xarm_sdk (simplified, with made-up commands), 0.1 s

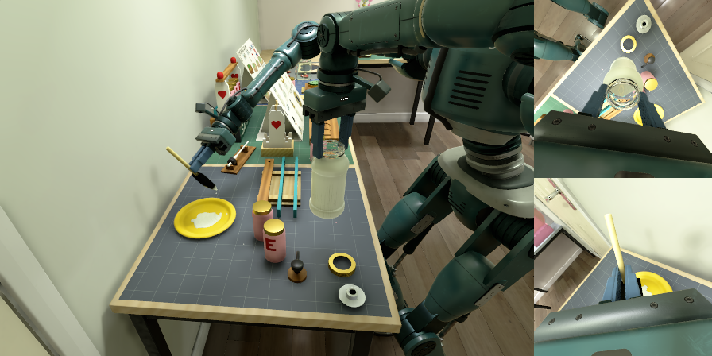R 685 -142 916, 68 58 -46, 53 -81 -24, 9. L 387 46 1026, 2 -2 -100, 94 34 1, 54. Base. Camera 586 569 1316, -11 -83 -54, -99 16 -5
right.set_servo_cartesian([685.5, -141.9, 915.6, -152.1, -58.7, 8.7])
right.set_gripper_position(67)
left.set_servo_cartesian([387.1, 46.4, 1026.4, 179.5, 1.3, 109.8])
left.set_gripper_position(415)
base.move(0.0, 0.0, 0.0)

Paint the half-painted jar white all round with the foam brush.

right.set_servo_cartesian([671.8, -156.2, 945.8, -137.2, -56.8, -9.5])
right.set_gripper_position(0)
left.set_servo_cartesian([388.3, 46.3, 1027.2, 179.5, 1.3, 134.1])
left.set_gripper_position(339)
base.move(-0.1, 0.3, 0.0)
